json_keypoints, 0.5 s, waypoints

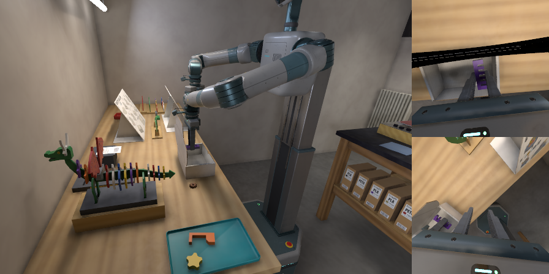R 478 -223 1091, 0 0 -100, -82 -57 0, 44. L 546 -16 966, -1 0 -100, 3 -100 0, 27. Base. Camera 786 983 1478, -28 -87 -40, -96 29 4
{"right": {"points": [477.8, -223.6, 1211.1, 504.4, -204.8, 1091.2, 451.9, -241.4, 1090.9]}, "left": {"points": [546.7, -16.8, 1086.5, 546.5, -39.8, 966.3, 545.1, 7.4, 966.6]}, "base": [0.0, 0.0, 0.000]}

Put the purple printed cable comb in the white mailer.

{"right": {"points": [477.7, -222.1, 1211.3, 504.3, -203.6, 1091.4, 451.8, -240.1, 1091.2]}, "left": {"points": [545.4, -15.4, 1017.5, 546.0, -34.5, 897.5, 545.0, 3.4, 897.5]}, "base": [0.0, 0.1, 0.000]}
